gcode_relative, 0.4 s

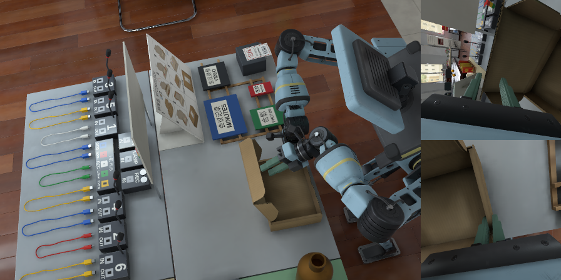R 463 -74 834, 13 -1 -99, -2 -100 1, 9. L 578 81 1052, 84 -1 -54, -54 1 -84, 40. Base. Camera 773 825 2407, -2 -56 -83, -98 18 -10

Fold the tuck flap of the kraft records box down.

T1 G91 G1 X0.0 Y0.0 Z0.0 A0.0 B0.0 C0.0 S0.0
T2 G91 G1 X-26.4 Y1.2 Z20.6 A-0.2 B10.2 C0.3 S39.9
